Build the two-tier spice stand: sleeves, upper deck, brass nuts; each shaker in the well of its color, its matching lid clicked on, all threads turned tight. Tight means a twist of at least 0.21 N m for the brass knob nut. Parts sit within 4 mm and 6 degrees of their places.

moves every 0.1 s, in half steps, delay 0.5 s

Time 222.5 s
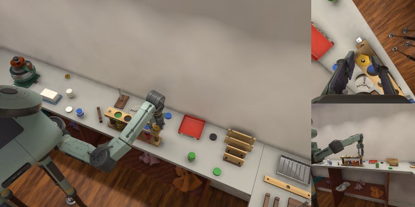C553 R498810447500600500417500444044e440778384

R502500501500382500500e499496502
R500500500498380499500e500498500
R498500499500380500500e504504502
R500502500500378500500e498498499
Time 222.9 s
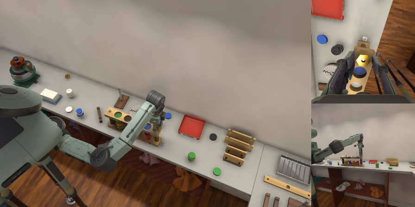C553 R498810447500600500489500401044e440778384

R503500499500382500500e500500500
R500498500500380500500e500500500
R500500500500380500500e498496499
R500500500500382500500e500502500
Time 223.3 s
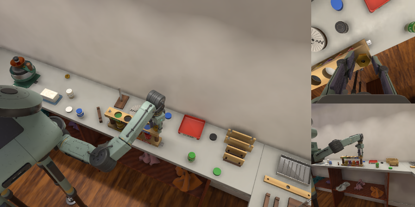C553 R498810447500600500569500427044e440777384

R500500500500380500500e500500500
R500502500500378500500e498498499
R500500500500382500500e502504501
R500500500500380500500e498498499
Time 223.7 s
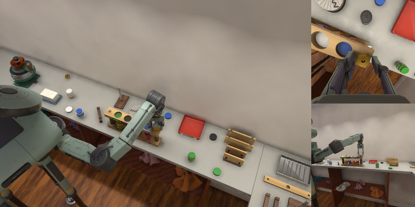C553 R498810447500600500600500507044e440778384

R500500500500388500482e496494498
R500498500500428500500
hold
R500500500500496500500
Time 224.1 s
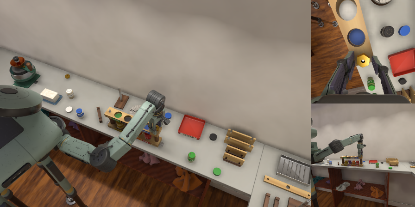C553 R498810447500600500559500581044e440777384

hold
hold
hold
R500500500500500500493
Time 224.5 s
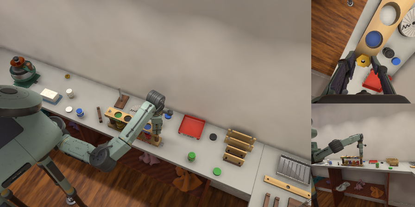C553 R498810447500600500490500599037e440777384

R500500500500500500504
hold
hold
hold
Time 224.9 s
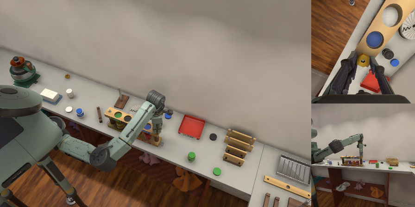C553 R498810447500600500488500599031e440777384

hold
R500500500500548500500e494488499
R500500500500596500500
R500500500500616500500e487474500
R500502500500620500500
R500502500500622500500e496490500
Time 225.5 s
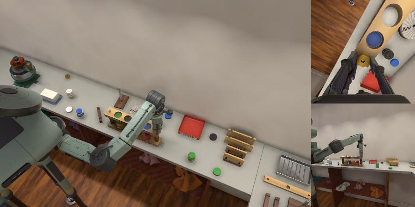C553 R498810447500600500488500599031e440777384

R500502500500622500500
R500500500500620500500e500498500
R500500500500618500500e502502501
R500500500500620500500
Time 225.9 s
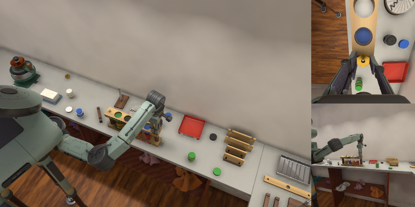C553 R498810447500600500551500586031e438774384

R500500500500620500500e502504501
R500500500500620500500
R500500500500622500500
R500500500500620500500e500498500
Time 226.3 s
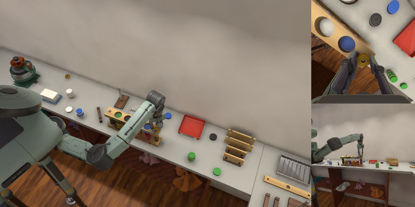C553 R498810447500600500599500515031e437772384

R500500500500620500500
R500500500500620500500e504508500
R500500500500620500500
R500500500500620500500e502502501
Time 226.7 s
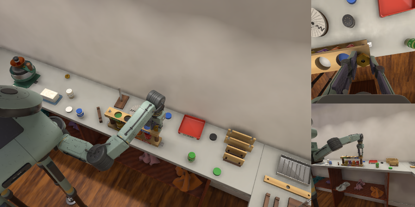C553 R498810447500600500575500434031e437772384

R500500500500618500500
R499502502500622500500e499494502
R499502502500622500500e503504499
R500502500500620500500
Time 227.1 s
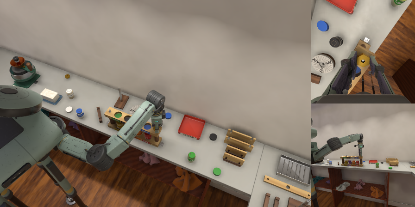C553 R498810447500600500497500400031e437772384

R500502500500620500500e500500500
R500500500500618500500e500502500
R499500502500612500513
R499500502500572500500
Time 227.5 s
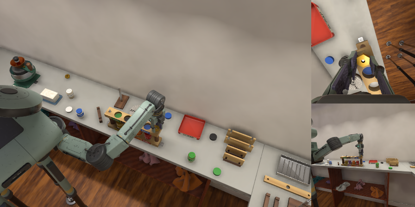C553 R498810447500600500416500446031e437772384

R500500500500528500500
hold
hold
R500500500
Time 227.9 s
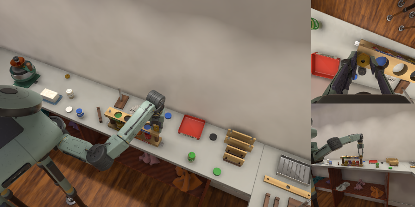C553 R498810447500600500404500528031e437772384

R500500500500492500500
R500500500500452500500
R500500500500408500500e510522498
R499502502500384500500
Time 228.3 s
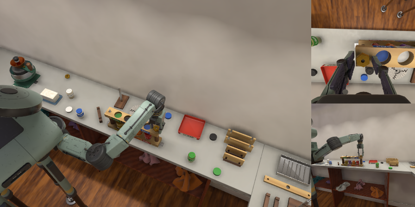C553 R498810447500600500408500540044e437771384

R500500500500380500500e512526499
R500500500500380500500
R500500500500380500500e504504502
R500502500500380500500e497494501
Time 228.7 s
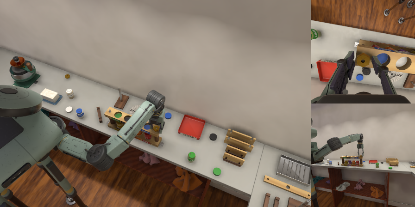C553 R498810447500600500402500518044e437772384

R498500499500382500500
R500500500500382500500e500498500
R502500501500382500500e497490501
R500498500498382499500
